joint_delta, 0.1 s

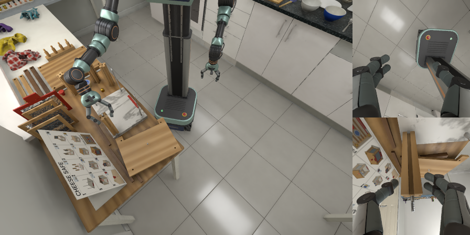R joints 37 10 52 44 -69 -154, 694 -214 985, 40 51 -76, -77 63 1, 55, tips 0 -37 145, 12 36 147, -12 35 147. L joints -48 12 108 10 -59 94, 114 289 778, 1 0 -100, 0 -100 0, 90, tips 0 54 145, 12 -53 147, -12 -53 147. Torso joints 880. Base. Camera 1051 253 1734, -50 -12 -86, -21 98 -2

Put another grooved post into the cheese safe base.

R499501511498493507501t500500500i500501500m500500500 Lt500500501i500500500m500500500 B500500500
